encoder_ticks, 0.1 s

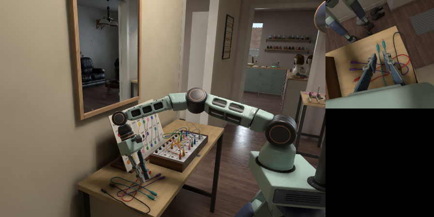R joints 26 76 53 51 -35 95 41, 574 -4 876, -44 23 -87, 48 88 0, 24. Torso joints 360. Base. Camera 430 883 1450, 8 -96 -28, -100 -9 3
2344,2909,2655,2632,1654,3128,2517,24,360,0,0,2048

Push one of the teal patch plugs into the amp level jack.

2352,2950,2651,2628,1685,3151,2523,24,360,0,0,2048
